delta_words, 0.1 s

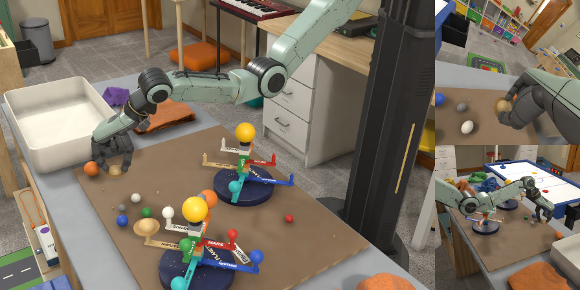R -279 691 1003, -1 100 0, -100 -1 7, 19, tips 20 30 149, 20 81 150, 8 54 76, -13 52 68. Base. Camera 1543, 0 53 85, 100 0 0

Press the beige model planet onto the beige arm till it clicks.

R right 29 up 11 away 4 ccw 4 tipright 1 close 15t501508498i501492498m500499501r500500500 B500500500
